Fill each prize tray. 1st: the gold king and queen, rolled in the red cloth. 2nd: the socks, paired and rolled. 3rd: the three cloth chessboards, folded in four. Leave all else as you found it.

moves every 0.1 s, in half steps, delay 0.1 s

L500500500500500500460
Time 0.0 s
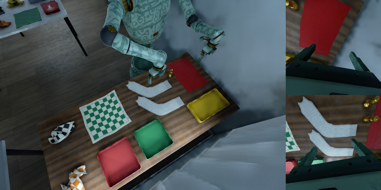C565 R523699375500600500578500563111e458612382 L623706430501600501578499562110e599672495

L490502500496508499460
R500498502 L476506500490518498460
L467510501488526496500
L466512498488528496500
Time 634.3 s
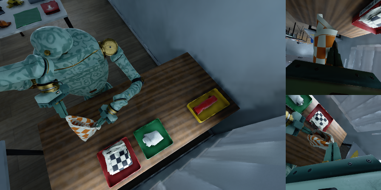C565 R414636288511580441486443419003e338596300 L430696289433547443564500424002e490711376

hold
hold
R496500497502492502504 L522490514502504488504
R491502492501482506500 L546482526502508476500
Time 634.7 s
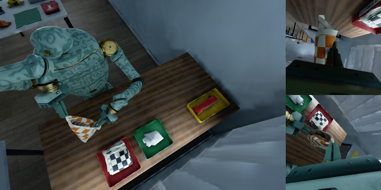C565 R414636288512580442488443419003e338597300 L431696290434550444564498423002e492709376

R489504492501478506500 L556478530503510472500e550448504
R491506492501478504500 L554476529503510472500e544448503
R491510490501478504500 L550474529503510470500
R491512490501478506500 L546474528503510470500
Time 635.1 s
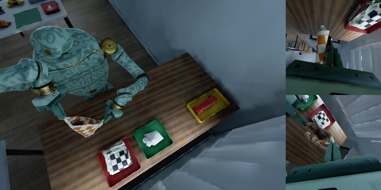C565 R412637286518581445504443418003e332600297 L443691296442564449556486419002e502697377

R493512491503478507500 L542474525503512470500
R493514491503478507500 L541474523501510470500
R491516490501478506500 L537474522501504470500
R491518490501478506500 L533474522501500470500
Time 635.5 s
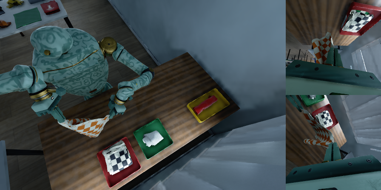C565 R411641283522583449521445419003e328603294 L452685301455576453547475415002e509685377

R493518491501478504500 L531472519499498469500
R493520491501478504500 L532472517499498469500
R494522489502478502500 L532470517499498469500
R496528489502478500500 L530468517499496469500
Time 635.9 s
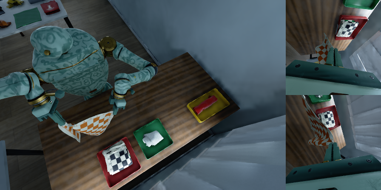C565 R409645281527584454534447423003e325607291 L458680305472583452542466416002e512676377

R496534489502478498500 L528468517499496469500
R496540487502478498500 L526470515499496469500
R498548488502478498500 L524468514499496469500e501450494
R500554488502476498500 L522466512499496469500
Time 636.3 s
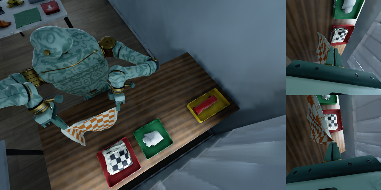C565 R409654278536585461548448429003e318616286 L465673308495587450535455418002e514661377

R500556486503476496500 L519466509499496469500
R498554486503480496500 L517468509501496472500
R497534491500488498500 L509478506501498482500
hold
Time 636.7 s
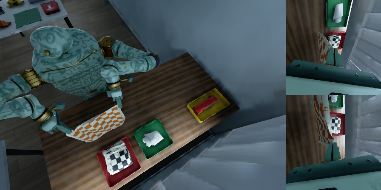C565 R409665275542585468556448436003e314625282 L469666309513586451528449419002e513651376

R500500502
hold
hold
hold
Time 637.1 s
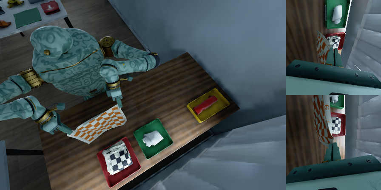C565 R409665275543585468556448436003e314625282 L469666310513586451527449419002e513651376

hold
hold
hold
hold
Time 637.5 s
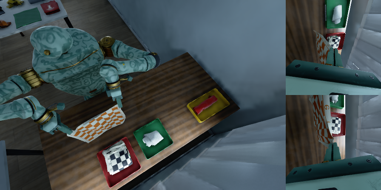C565 R409665275542585468556448436003e314625282 L469666310513586451527449419002e513651376

hold
hold
hold
hold
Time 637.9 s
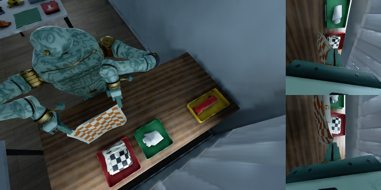C565 R409665275542585468556448436003e314625282 L469666310513586451527449419002e513651376

hold
hold
hold
hold
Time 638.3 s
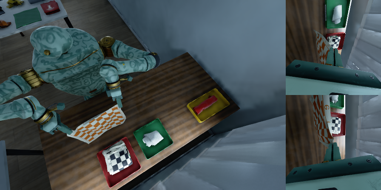C565 R409665275542585468556448436003e314625282 L469666310513586451527449419002e513651376

hold
hold
hold
hold
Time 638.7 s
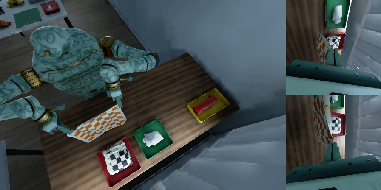C565 R409665275542585468556448436003e314625282 L469666310513586451527449419002e513651376

hold
hold
hold
hold
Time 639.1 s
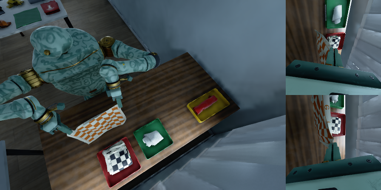C565 R409665275542585468556448436003e314625282 L469666310513586451527449419002e513651376

hold
hold
hold
hold
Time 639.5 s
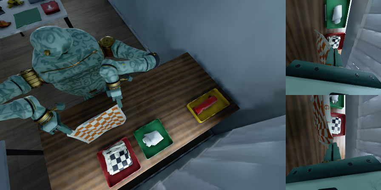C565 R409665275542585468556448436003e314625282 L469666310513586451527449419002e513651376

hold
hold
R501502482 L505504485
R502508462500502500500 L509508469500498502500
R504510454 L511510459
